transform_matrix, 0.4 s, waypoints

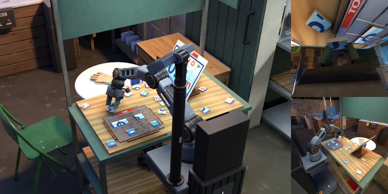R 579 207 100, -20 42 -88, -90 -44 0, 45. Base. Camera -1122 898 1419, 72 -39 -57, -48 -88 -1
matrix: 0.394 -0.896 -0.203 0.579 -0.792 -0.443 0.420 0.207 -0.467 -0.005 -0.884 0.100; gripper: 0.045
base: 0.000 0.000 0.000

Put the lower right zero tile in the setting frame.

matrix: 0.771 -0.481 -0.418 0.485 -0.423 -0.877 0.229 0.197 -0.477 0.000 -0.879 0.098; gripper: 0.036
